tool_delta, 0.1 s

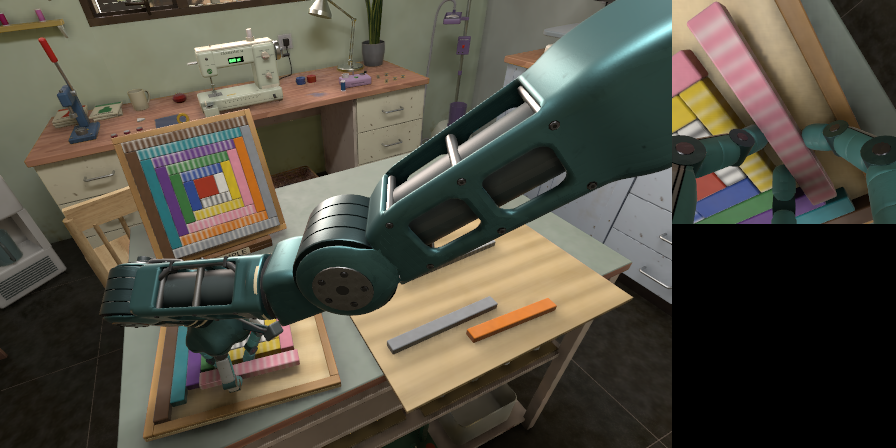R -202 537 337, 0 100 0, -72 0 -70, 30, tips 0 -23 152, 21 12 152, -20 11 152. Base. Camera 583, -4 60 80, 100 7 0

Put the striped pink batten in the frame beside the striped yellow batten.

R500500516500500500485t500503498i493496498m504500499 B500500500
